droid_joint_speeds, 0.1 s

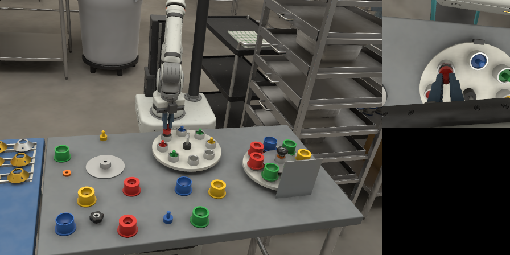R joints 11 -6 143 0 43 -23, 329 -50 95, 0 0 -100, -21 98 0, 11. Torso joints 470. Base. Camera 1642 -316 912, -82 23 -52, 21 97 10

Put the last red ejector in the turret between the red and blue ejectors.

[0.00, 0.07, 0.04, 0.00, -0.11, 0.00, 1.00, 0.000, 0.000, 0.000, 0.00]
